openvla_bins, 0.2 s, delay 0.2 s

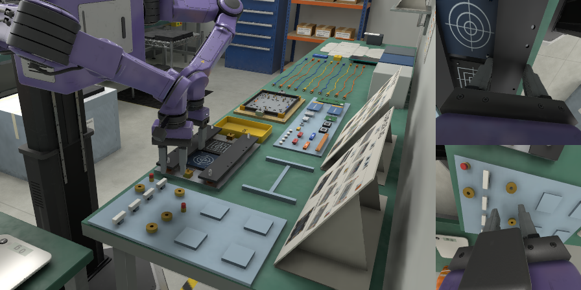R -113 58 1000, -4 90 43, 100 6 -3, 38. L -83 -8 1276, -4 90 44, -90 -22 38, 58. Base. Camera 597, 4 -90 -44

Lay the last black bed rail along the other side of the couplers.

128 128 128 128 128 128 103 129 129 128 128 128 128 127 128 128 128
